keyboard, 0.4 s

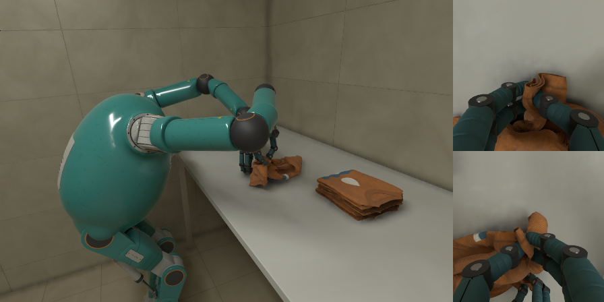R 121 368 893, 0 100 0, -92 0 -40, 0, tips 0 -9 147, 12 4 148, -12 7 147. L 66 467 1034, 0 100 1, 41 -1 91, 0, tips 0 10 145, 12 -4 147, -12 -4 147. Base. Camera 490, -2 34 94, 100 5 0

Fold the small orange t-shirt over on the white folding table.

R> a3 r8 w7 L> a6 r20 w9 e5
